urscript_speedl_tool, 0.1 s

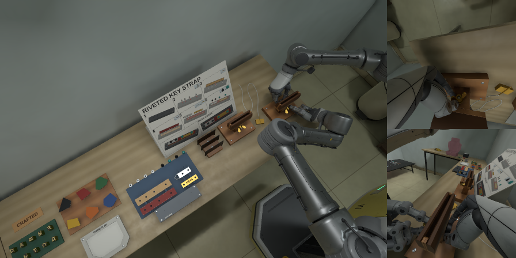R 416 1064 556, 27 92 -28, -83 8 -54, 13, tips 15 28 133, 18 66 136, 7 49 67, -11 47 60. L 466 1065 518, -78 19 60, -41 -87 -25, 1, tips 16 -36 133, 18 -60 135, 7 -48 69, -11 -46 61. Base. Camera 1135, 0 93 36, 100 0 0

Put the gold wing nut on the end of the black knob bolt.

speedl(in_tool([0.000, 0.000, 0.000, 0.00, 0.00, 0.00]), a=5) # right
rq_move(255) # right
set_thumb([0.000, 0.000, 0.000]) # right
set_index([0.000, 0.000, 0.000]) # right
set_middle([0.000, 0.000, 0.000]) # right
set_ring([0.000, 0.000, 0.000]) # right
speedl(in_tool([0.000, 0.000, 0.000, 0.00, 0.00, 0.00]), a=5) # left
rq_move(225) # left
set_thumb([-0.002, -0.026, 0.007]) # left
set_index([-0.002, 0.069, 0.010]) # left
set_middle([0.000, 0.000, 0.000]) # left
set_ring([0.000, 0.005, 0.016]) # left
set_base([0.000, 0.000, 0.00])
